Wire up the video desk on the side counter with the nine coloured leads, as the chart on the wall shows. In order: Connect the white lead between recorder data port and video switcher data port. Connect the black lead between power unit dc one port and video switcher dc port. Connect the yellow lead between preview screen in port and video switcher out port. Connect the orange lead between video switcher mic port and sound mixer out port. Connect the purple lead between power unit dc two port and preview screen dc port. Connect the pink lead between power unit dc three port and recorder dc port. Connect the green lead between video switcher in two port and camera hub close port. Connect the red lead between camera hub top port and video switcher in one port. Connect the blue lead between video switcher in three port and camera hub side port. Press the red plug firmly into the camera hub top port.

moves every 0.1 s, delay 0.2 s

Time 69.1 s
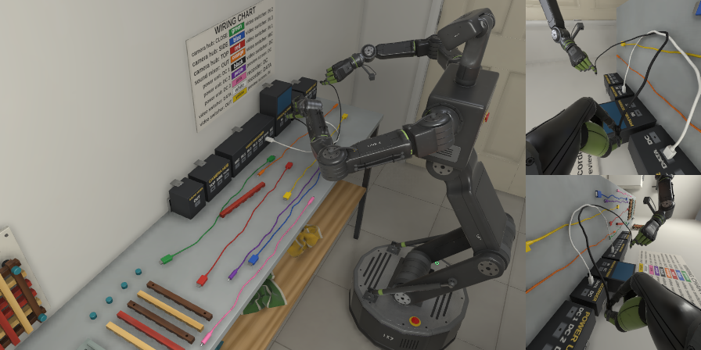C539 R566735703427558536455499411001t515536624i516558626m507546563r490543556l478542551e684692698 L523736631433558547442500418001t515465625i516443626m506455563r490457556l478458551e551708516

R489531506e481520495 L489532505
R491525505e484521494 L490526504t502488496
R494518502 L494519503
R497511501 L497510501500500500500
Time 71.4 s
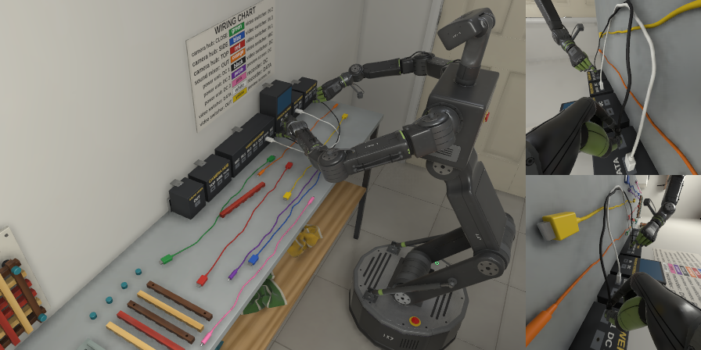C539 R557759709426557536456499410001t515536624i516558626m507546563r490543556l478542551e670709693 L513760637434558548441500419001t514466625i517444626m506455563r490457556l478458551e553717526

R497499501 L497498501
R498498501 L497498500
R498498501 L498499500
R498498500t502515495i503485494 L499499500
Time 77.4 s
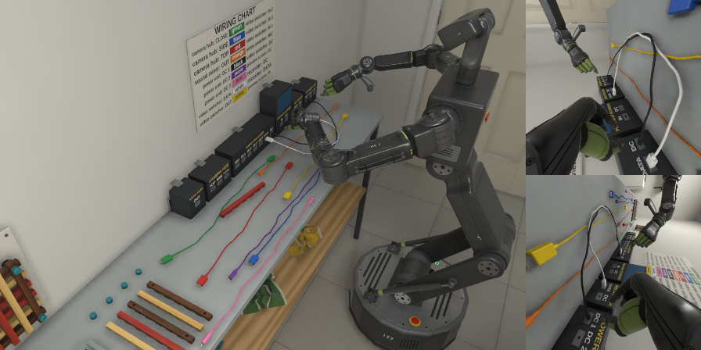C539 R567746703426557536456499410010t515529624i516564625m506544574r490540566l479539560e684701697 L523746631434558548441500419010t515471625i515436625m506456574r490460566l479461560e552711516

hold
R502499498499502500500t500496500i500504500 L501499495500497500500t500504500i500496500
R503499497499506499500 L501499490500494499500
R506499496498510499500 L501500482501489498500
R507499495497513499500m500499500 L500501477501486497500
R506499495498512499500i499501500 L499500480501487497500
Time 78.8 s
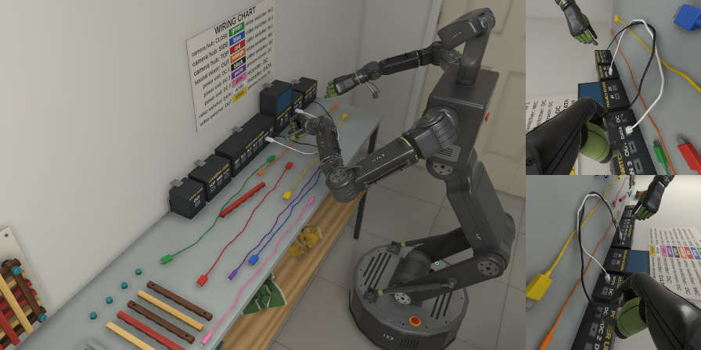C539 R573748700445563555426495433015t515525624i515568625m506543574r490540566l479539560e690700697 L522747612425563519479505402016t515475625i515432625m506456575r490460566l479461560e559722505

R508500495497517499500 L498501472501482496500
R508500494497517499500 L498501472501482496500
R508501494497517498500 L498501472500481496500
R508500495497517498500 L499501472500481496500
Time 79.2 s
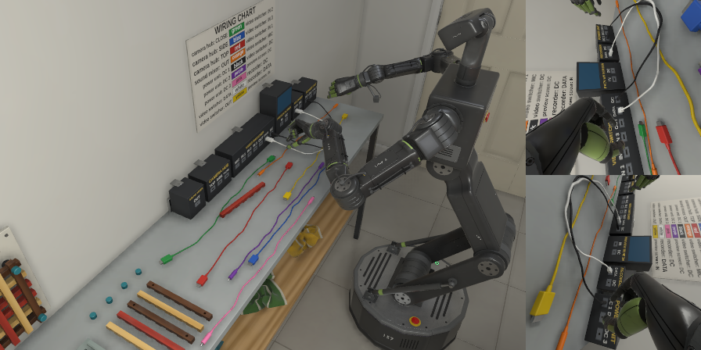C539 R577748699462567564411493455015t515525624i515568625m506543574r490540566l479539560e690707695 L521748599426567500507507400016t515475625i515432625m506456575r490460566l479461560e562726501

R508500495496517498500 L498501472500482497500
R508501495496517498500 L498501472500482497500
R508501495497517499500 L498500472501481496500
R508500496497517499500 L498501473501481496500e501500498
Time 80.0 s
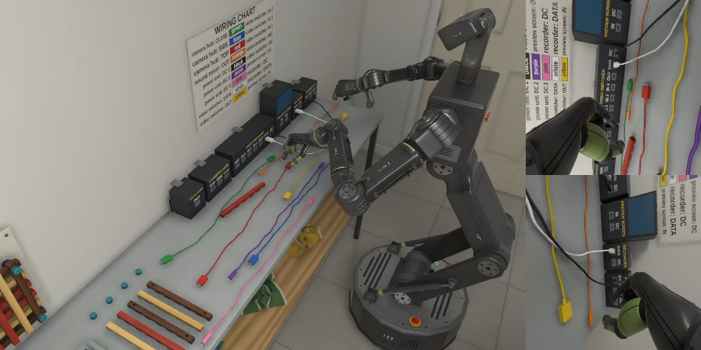C539 R585750695499576565400494505015t515525624i515568625m506543574r490540566l479539560e680715693 L520750573445576464560505420016t515475625i515432625m506456575r490460566l479461560e565728497

R508505497497516498500 L497505472500483497500
R508511496497514498500 L498510473501484497500
R508517497498512498500 L498517475500487497500
R508521497499510499500 L498522477500489498500
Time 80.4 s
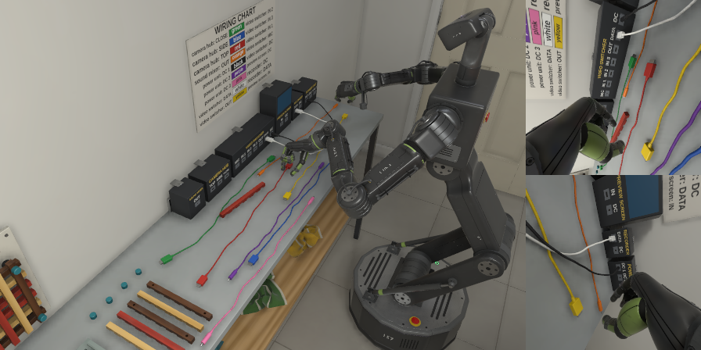C539 R590753694516579559404498529015t515525624i515568625m506543574r490540566l479539560e674719691 L519753561460578452578502438016t515475625i515432625m506456575r490460566l479461560e567729495

R507520498499507499500 L499520481500492499500
R505514499499504499500 L500514487500495499500
R502507499499502500500 L501507493
R501502499 L501502498
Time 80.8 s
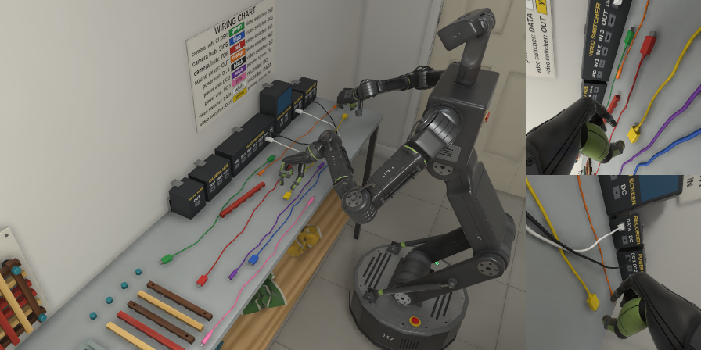C539 R593761693524580555408500540015t515525624i515568625m506543574r490540566l479539560e673723688 L518761553469579448586500448016t515475625i515432625m506456575r490460566l479461560e570730491

L501499500500500500500
hold
R501499500
L500499500
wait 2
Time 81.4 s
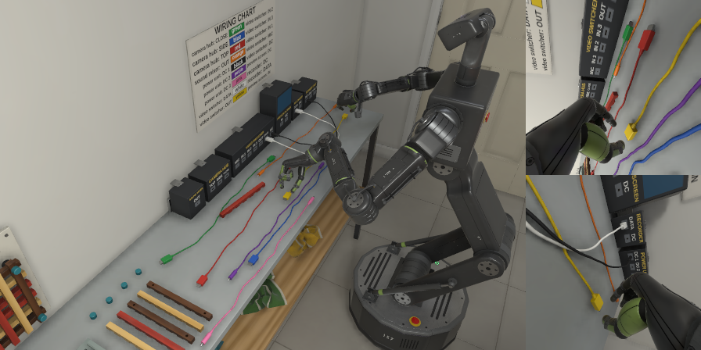C539 R593762693524580555409500541015t515525624i515568625m506543574r490540566l479539560e673723688 L518762552469579448586500449016t515475625i515432625m506456575r490460566l479461560e570730491

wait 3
R501500500 L501499500
hold
hold
R501499500501501500500 L501500500
R498501498503502499500 L501503501498498501500
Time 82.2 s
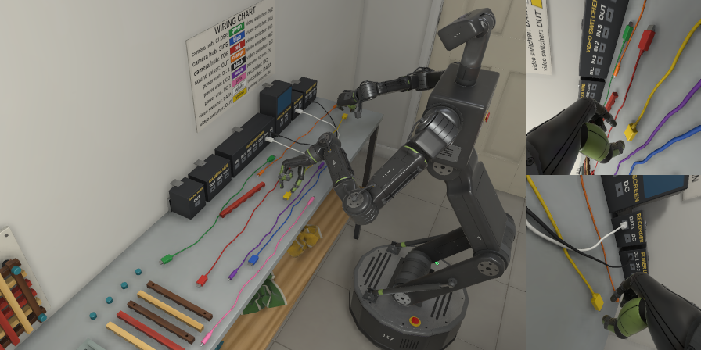C539 R593762693524580555409500540015t515525624i515568625m506543574r490540566l479539560e673723688 L518762552469579448586500449016t515475625i515432625m506456575r490460566l479461560e570730491

R495505496504503498500 L501507501496497502500
R494509496505505498500e482506493 L501511501495497503500
R495511496506505498500 L502513501495497504500
R498511497505503498500 L502513501497498503500
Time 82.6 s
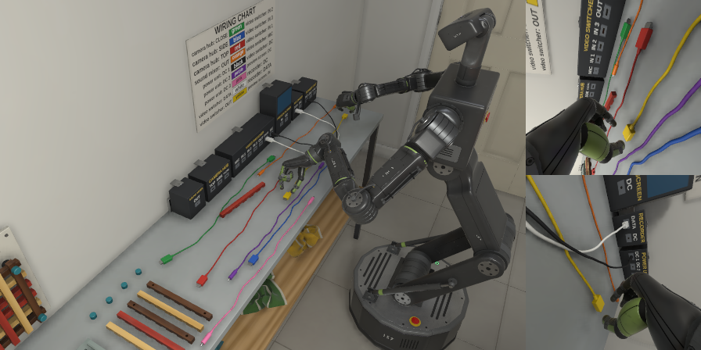C539 R592763692527578557410500543015t515525624i515568625m506543574r490540566l479539560e670725687 L518764553469578445587499451016t515475625i515432625m506456575r490460566l479461560e570732493

R501510498 L502510500498499501500
R501507500 L501506499
R501504500500500500500 L501503500
L501502500
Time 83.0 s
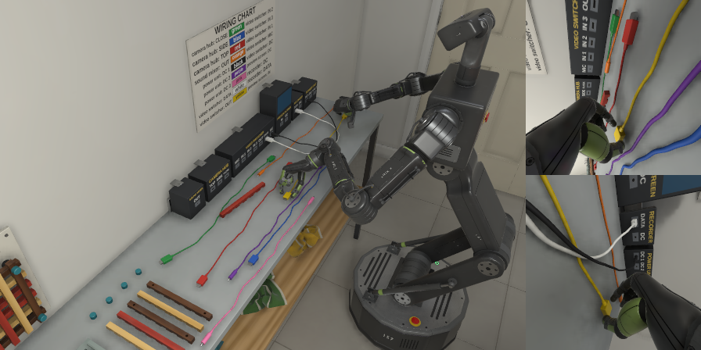C539 R590768691532573560412500548015t515525624i515568625m506543574r490540566l479539560e665728684 L518769553468573440589500454016t515475625i515432625m506456575r490460566l479461560e571735496

Lt501499500
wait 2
Rt500504500i500495500 Lt501494500i500505500
L501500499
Rt501505500 Lt501494500
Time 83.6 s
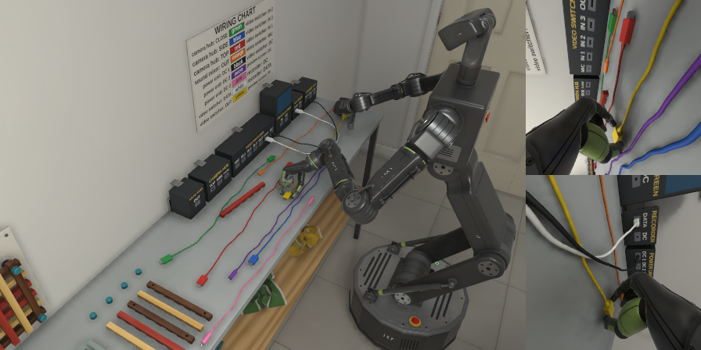C539 R590769691532573560412499548015t515526624i515568625m506543574r490540566l479539560e665728684 L518770553468573439589500454016t514475625i515432625m506456575r490460566l479461560e571735496

Rt501504500i501493500 Lt501494500i501506500
Rt501504500 Lt501494500i501506500
Rt500504500i501493499 Lt501498500i500502500
Rt500504499i501492498 Lt502489496i502512496m500500498r500500499l500500499
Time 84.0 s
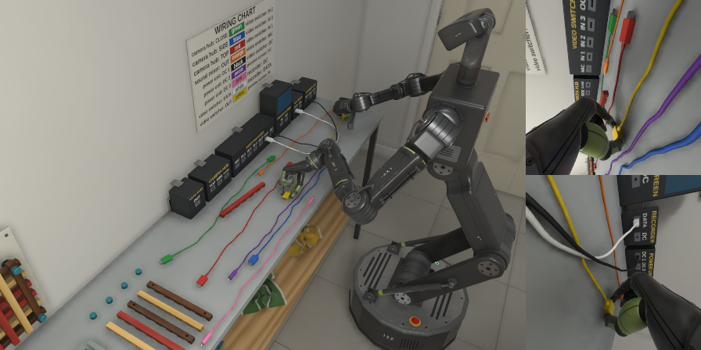C539 R590769691532573560412499548009t515530624i515565626m506543574r490540566l479539560e665728684 L518770553468573440589500454009t514470625i515436626m506456575r490460566l479461560e571735496

Rt501514495i503482494m500500498r500500497l500501498 Lt503479492i504522492m500500497r500500497l500500497
Rt503524490i505473489m500500497l501500497 Lt504471487i506529487l501500497
Rt503527489i505471487m500500497r500500497 Lt503472489m500500497r500500497
Ri506470487m500500497r500500497l501500497 Lt503472489m500500497r500500497l501499497
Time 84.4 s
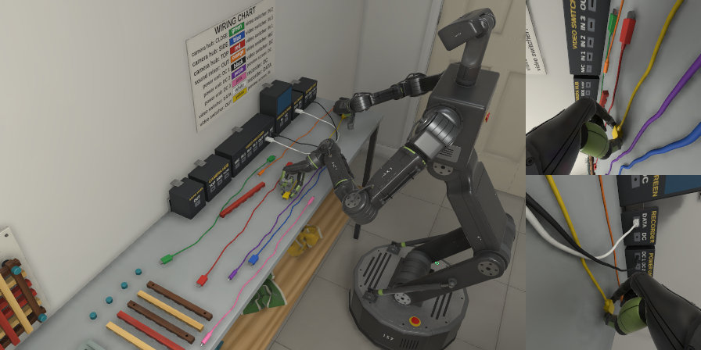C539 R590769692532573560412499548006t515532624i515563626m506543573r490540565l479539559e665728684 L518770553468573440589500454006t515468624i515437626m507456572r490460564l479461558e571735496

Rm500500497r500500497 L501500500m500500497r500500497
R501498499m500500497r500500497l500500497 L501497500m500500497r500500497
R501493499m500500497r500500497l500500498 L502493500m500500497r500500497l500500498e496496500
R500482498t503523491i505474489m500500497l500500498 L502482501t503475490i505525489m500500497l500500498e493493501
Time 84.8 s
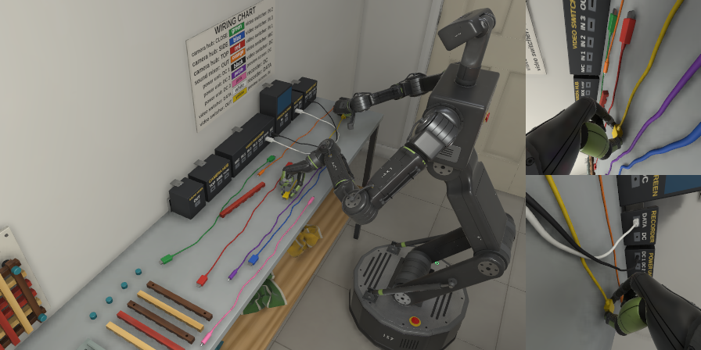C539 R590769692532573560412499548005t515533624i515562626m506543570r490540562l479539556e665728684 L518770553468573440589500454006t514467624i515438625m507456570r490460561l479460555e571735496

R499472497t502515495i503483494m500500497r500501497l500501498 L502471502t502483495i503517494m500500497r500499497l500500498
R498462495t501512497i502486496m500500497l500501498 L503460504t502487496i503514496m500500497l500499498
R498454493m500500497 L505453506m500500497
R500449491500498500500m500501498r499501499l500501499e488481506 L506449506500502500500t502485495i502515495r499499499
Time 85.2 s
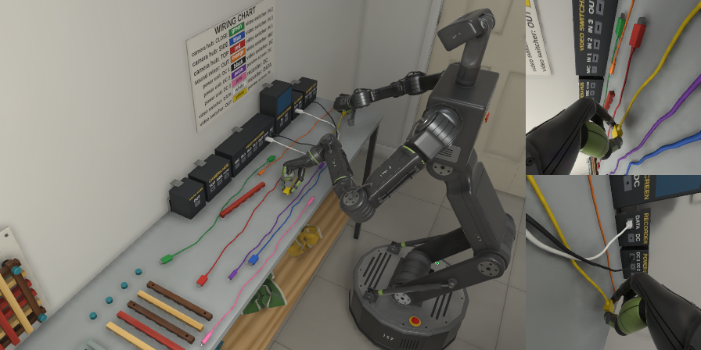C539 R590762691532573560412499548006t515532624i515562626m507544566r491540559l479540553e664726685 L519763553468573440589500454006t514467624i515438625m507456566r491460558l479460553e569733497

R504448490500497500500e490479507 L506448505500504500500t501487496i501514495m500499498l500499499
R508451489500496500500t502515495i503485495m500501499r499501499l500501499e494481507 L507450503500505500500t502484495i502517494r499499499
R511453487500494499500t502519493i503481493r500501499e496473509 L508452503500507500500t502486496i503515495r500499499e483469501
R513452486500492499500t503522492i504478491r500502499e499454515 L508452502499508500500i502514496r500498499e479451493
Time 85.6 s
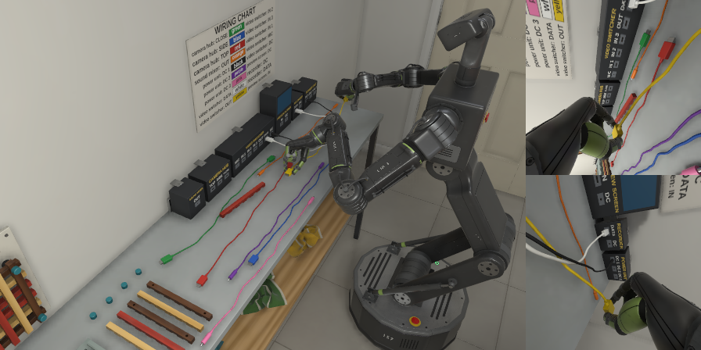C539 R590741687530573561411499545007t515531624i515562626m507544563r490541557l478541552e660719687 L520742556466573441587500451007t514468624i515437626m507455563r490459557l479459551e563727500

R514452486500492500500t503524491i504475490e503444516 L507452500499509500500t502484495i502516495e483450491
R511459486500491500500t503526489i505473488e505451511 L507458503500510500500t502481494i503519493e489461492
R505467486500489500500t503528488i504472487e504461506 L506466507500512500500e494474496
R496478487499487499500t504526490i502473488e503471503 L503478511500514500500t501486496i502514495
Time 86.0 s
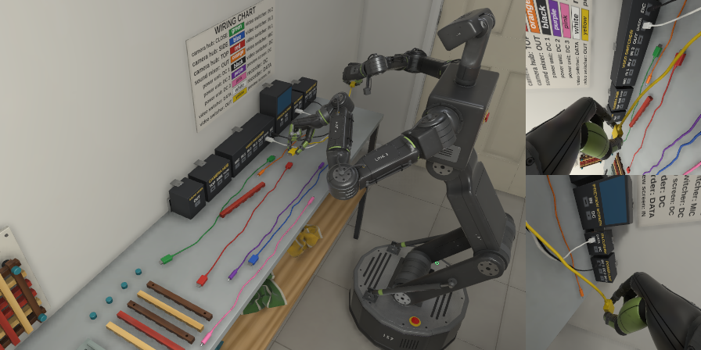C539 R595719681522572565406499533006t515532624i518562626m507545563r490543556l478541551e660696694 L523719557458573445579500439007t515468624i515438626m507455562r490457556l478459551e555706498

R488488487499485499500t503517495i501481493l500501500e501483501 L501488514500516500500
R483495487500484500500t503513496i501486495 L500495516500517500500t502486496
R481498486500484500500t502513496i502487496 L499497518500518500500t502485495i502515495
R480499486500483500500t502514495i502486495 L499499518500518500500t502482494i503518494
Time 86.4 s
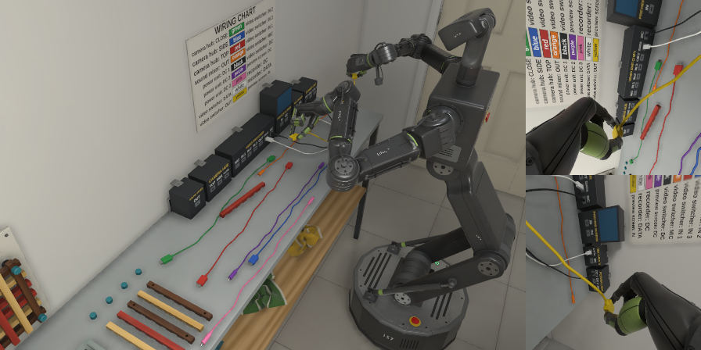C539 R592711675511572568401500515006t515532624i515562626m507545562r490543556l478542551e661688695 L524711562448572454566500425007t514468624i515438625m507455562r490457556l478459551e554702497

R480499487500483501500t501513496i502486495 L499499518500518501500t503479493i504520493
R480499487499483500500t502515495i503484494 L499499519500518500500t503476491i504523491
R479500486499483499500t502519494i503481493 L499499520500518499500t503474490i504526489e501505500
R476500485498483499500t503522492i504479492 L498500522500518498500t504472488i504528487
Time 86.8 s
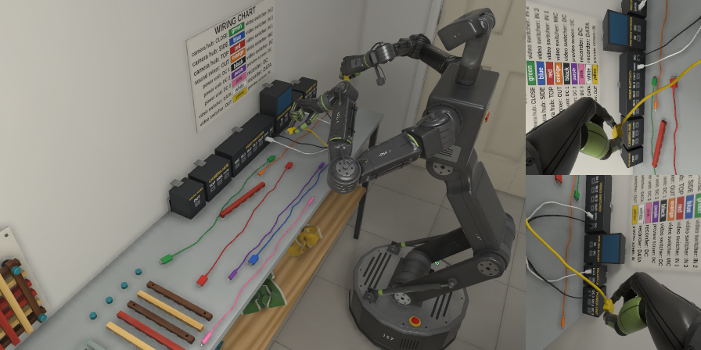C539 R581710669491572569401501487007t516531624i515562626m507545562r490543556l478542551e660689694 L523711572437572471540499408007t514468624i516438626m507455562r490457556l478459551e555703495

R474501484497483499500t502524491i504476491 L498501523500518497500
R472500483497483499500t503527489i505474489 L498500525500518496500
R472500483497483498500t503528489i505473488 L497500526499517496500t506473489
R472500483496483498500 L497500526499517496500
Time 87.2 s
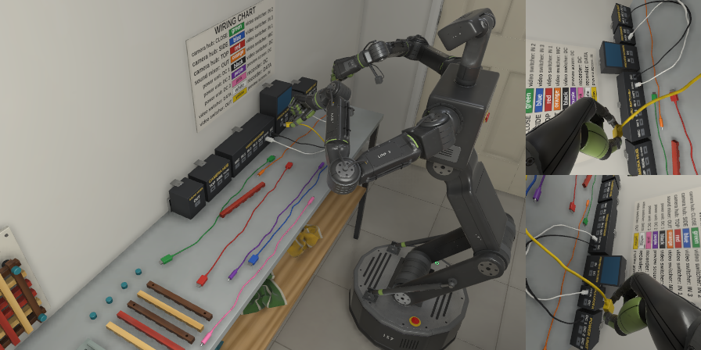C539 R569711662476574562408503461006t516532624i515562626m507545562r490543556l478542551e655690693 L521711583434574489514497401006t513467624i517438626m507455562r490457556l478459551e554704497

R472501484496484498500i505472488 L497501526500518496500
R472501484496484498500 L497501525500518496500
R471500483496484498500 L497500525499518496500
R472503485497484499500 L497503525500517497500
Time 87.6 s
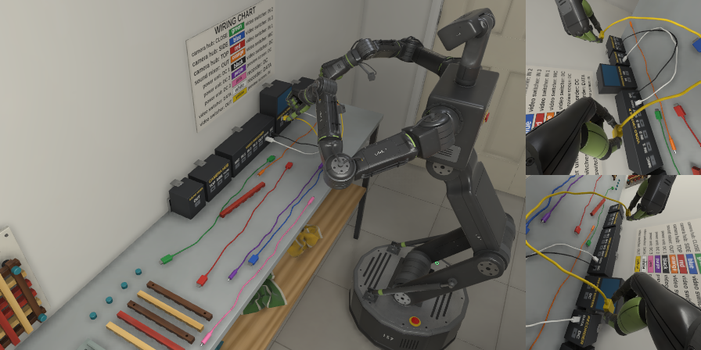C539 R555712654465579551420504439006t516532624i516562626m507545562r490543556l478542551e647691689 L520712595438579505487496401006t513467624i517438625m507455562r490457556l478459551e552705504

R474509488499485500500 L496509523501516498500t507472489
R478519493501486502500 L494520519501515501500
R482528498502488504500 L491529515502512504500
R486537503503490507500 L489538511504510506500
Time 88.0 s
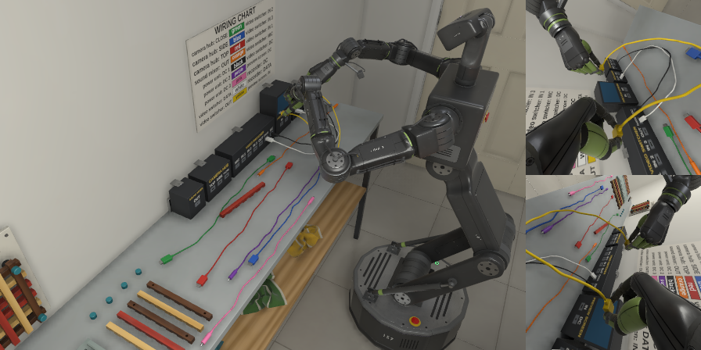C539 R544715648457581540435503424006t516532624i517562626m507545562r490543556l478542551e641692685 L518715605445581518464496407006t514467624i517438625m507455562r490457556l478459551e551706511

R488543507504492508500 L489544508505508508500t504477492i502522491
R489544509504494507500 L488545507504506507500t504480493i502520493
R489540508503496505500t503525490i503475489 L488541507503504505500
R489537508502498503500t503519493i502480492 L489537507502502503500t501485496i502514496
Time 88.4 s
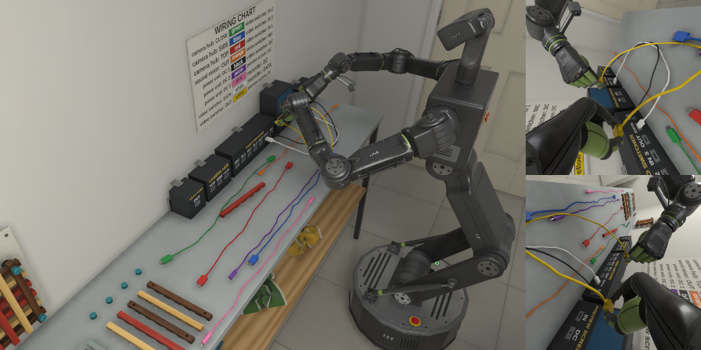C539 R535733649444574536449502414006t516532624i517562626m507545562r490543556l478542551e641705683 L512734612441574532449497414007t516468624i515438625m507455562r490457556l478459551e555717512

R489534508t502512497i501487496 L490535507500501502500t500487496i502513496
R491529507t502512496 L491531506
R493525505 L492526506t500485495i502515495
R495518504t501514496 L494518504t500486496i502514496
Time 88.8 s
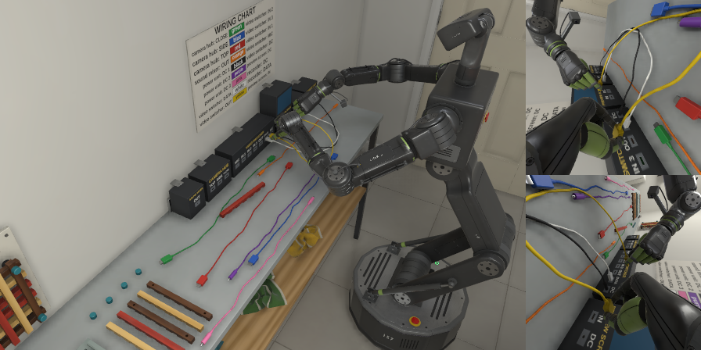C539 R529749653440572536451503413007t516531624i516562626m507545562r490543556l478542551e640712680 L507750615440572535446496416007t517468625i515437626m507455562r490457556l478459551e557723516

R497510502t501513496e495502496 L497511502
R499504501e497499498 L499505501
L501500500i502514495
hold
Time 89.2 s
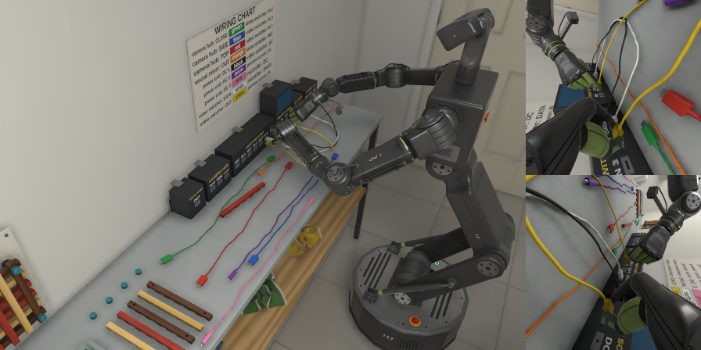C539 R526757654440572536451502413007t516531624i516562626m507545562r490543556l478542551e638714678 L504758616440572535447496416007t516468625i515437626m507455562r490457556l478459551e558725518

hold
hold
hold
hold
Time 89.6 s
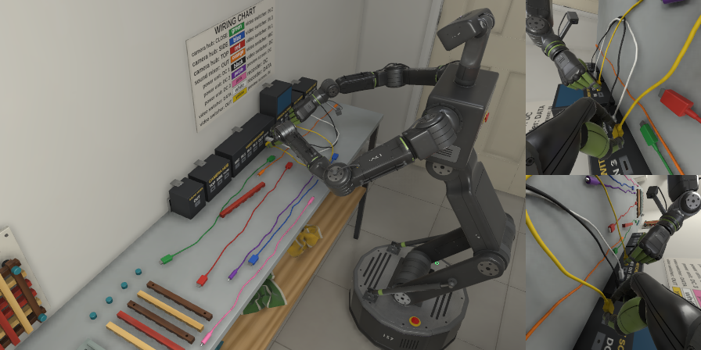C539 R526757654440572536451502413007t516531624i516562626m507545562r490543556l478542551e638714678 L504758616440572535447496416007t516468625i515438625m507455562r490457556l478459551e558725518

Lt499486496
hold
hold
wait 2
R500501502 L500500501
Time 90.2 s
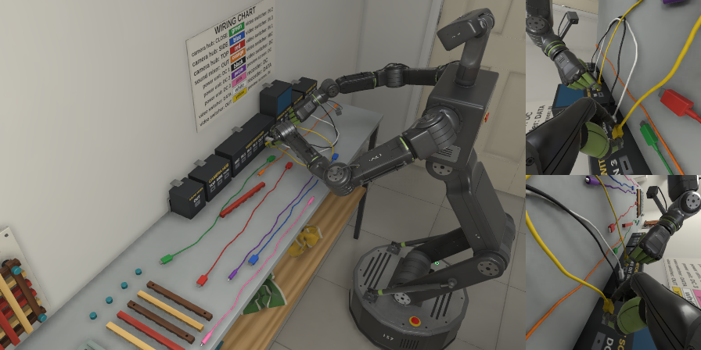C539 R526757654440572536451502413007t516531624i516562626m507545562r490543556l478542551e638714678 L504758616440572535447496416007t514468625i515438625m507455562r490457556l478459551e558725518

R498503504500499499500 L498502503499501500500
R496505505500499498500 L495504504498502500500
R495505506499499498500 L494504504497502499500
R495503506 L494502504
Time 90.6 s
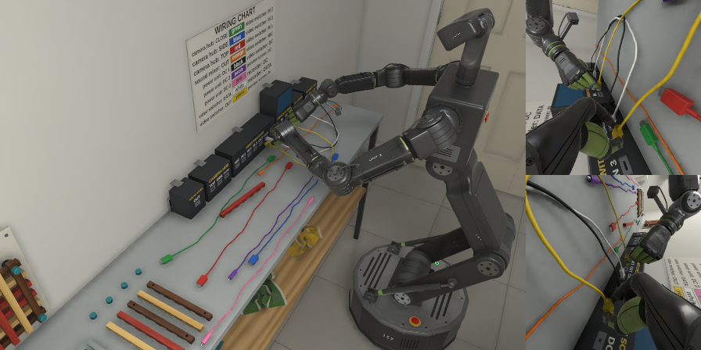C539 R525758655440572535452503412007t516531624i516562626m507545562r490543556l478542551e637714677 L503759617440572535446495416007t514468625i515438625m507455562r490457556l478459551e557725521

R495500504 L495500503
R496499503 L497499502
R497498503 L497498502
R498498503t501515496i502485495 L496498502
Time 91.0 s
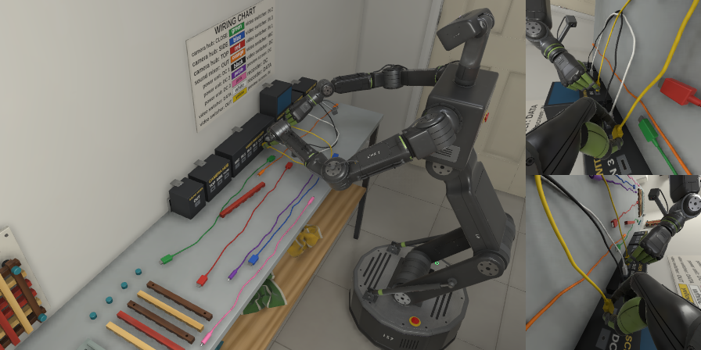C539 R523760658441574534453503412007t516531624i516562626m507545562r490543556l478542551e634714674 L500761619441573534444494417007t514468625i515438625m507455562r490457556l478459551e557724525

R497499504t501517495i502482494 L496499503500500501500t502483495i502516495
R497500504t501520493i503480492 L496499503t502479493i503518494
R497500504t501522492i504477491 L496498503t502476491i503520492
Rt500525490i504475489 Lt502474490i504523491
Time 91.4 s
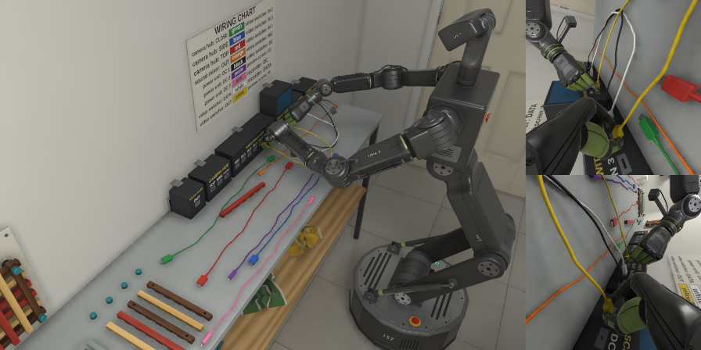C539 R522759658441574533453503412007t517532624i516562626m507545562r490543556l478542551e633714674 L499761619441573534444494417007t515469625i515439625m507455562r490457556l478459551e557724526

Rt500527489i503472488 L496499502t503471488i505525489
Ri499472487 Lt502470488i505526489
R499499502
Rt501527489 Lt502471488
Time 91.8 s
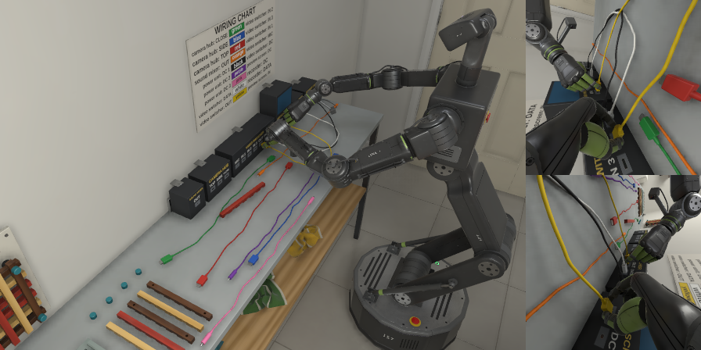C539 R522760658441574534453503412006t518532624i522561626m507545562r490543556l478542551e633714673 L499761619441574534444494417007t516469625i515439625m507455562r490457556l478459551e557724526

hold
R498499504
hold
R496498504
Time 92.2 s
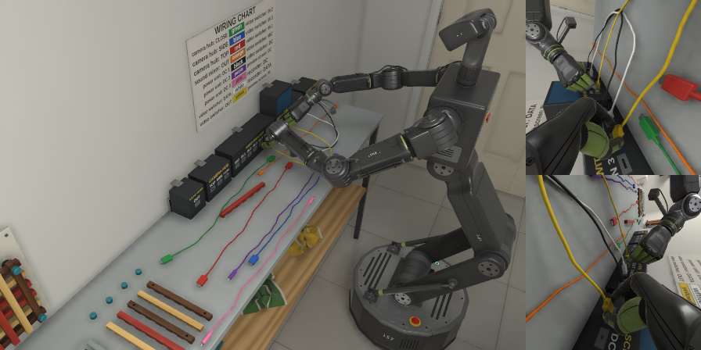C539 R522760658441574533453503412006t517532624i517562626m507545562r490543556l478542551e633714673 L499761619441573534444494417007t516468625i515439625m507455562r490457556l478459551e557724526

R495498505
R495498505
R494499506
R494500507501501501500
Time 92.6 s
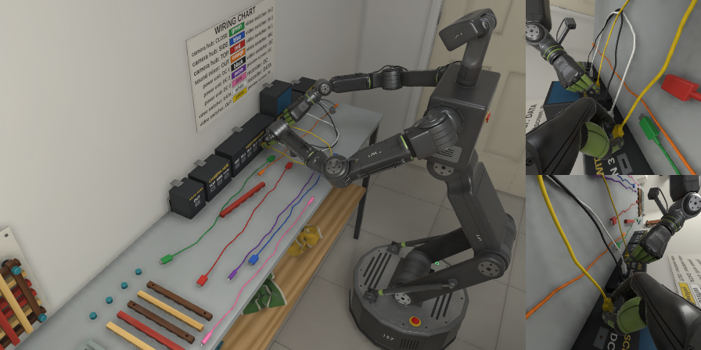C539 R521759658442574533453503412006t518532624i517562626m507545562r490543556l478542551e632714673 L499761619441573534444494417007t516468625i515439625m507455562r490457556l478459551e557724526

R494500508
hold
R497499506
hold
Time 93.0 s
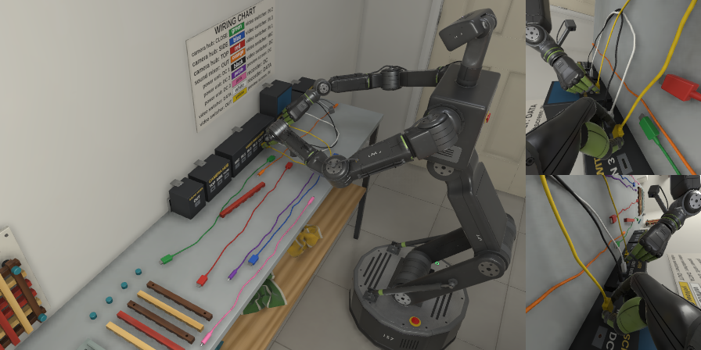C539 R520759659442574534453503412006t519532624i517562626m507545562r490543556l478542551e631714672 L499761619441573534444494417007t516468625i515439625m507455562r490457556l478459551e557724527

hold
R499499504
R501499502t498527489
R502499500 Lt501471488
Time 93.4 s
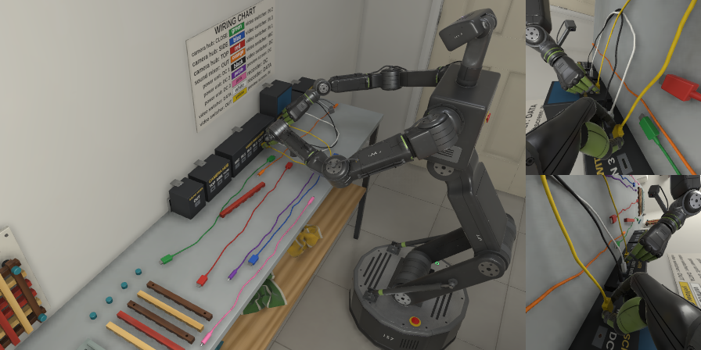C539 R520759659441574534453503412006t519532624i517562626m507545562r490543556l478542551e631714672 L499761619441573534444494417007t516468625i515439625m507455562r490457556l478459551e557724527

R504498498
hold
hold
R501499500
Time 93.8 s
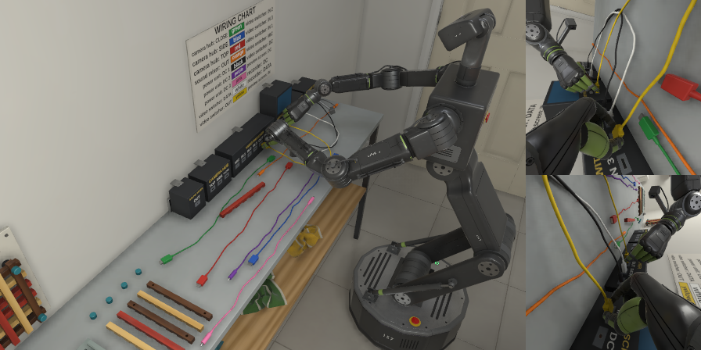C539 R521759659441573534452503412006t517532624i517562626m507545562r490543556l478542551e632714673 L499761619442574534444494418007t515469625i516439625m507455562r490457556l478459551e557724526

hold
hold
L496498503
Rt501523491i503476490
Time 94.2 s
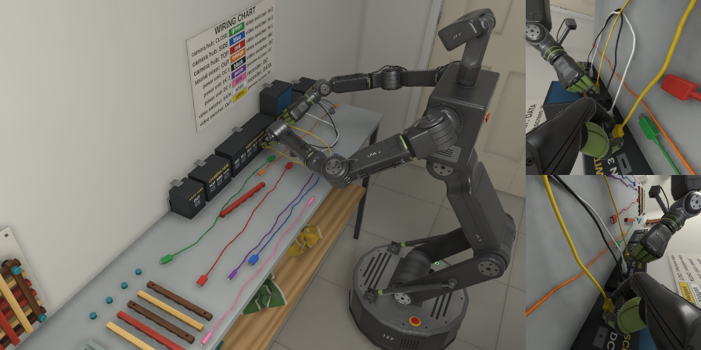C539 R521760659441573534452503412006t516532624i517562626m507545562r490543556l478542551e632714673 L499761619442574534444494418007t515468625i516439625m507455562r490457556l478459551e557724526

R502498500t500510497i501489497 L498498502
R502498499t500499500i499501500 L499498501
Rt499497500i498503500 L501499500
R501498500t500496500i499505500 L504499498500500500500
